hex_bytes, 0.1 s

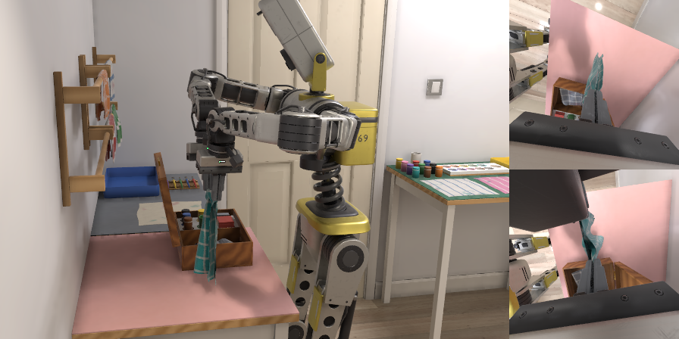R -121 437 1478, 2 99 -17, -95 -4 -30, 2. L -92 436 1392, -9 99 15, -95 -4 -31, 2. Base. Camera 716, 0 25 97, 100 -2 0

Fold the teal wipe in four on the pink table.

7EA7F57BB800800800F477DD8007D37FA7E581BFFF800800800
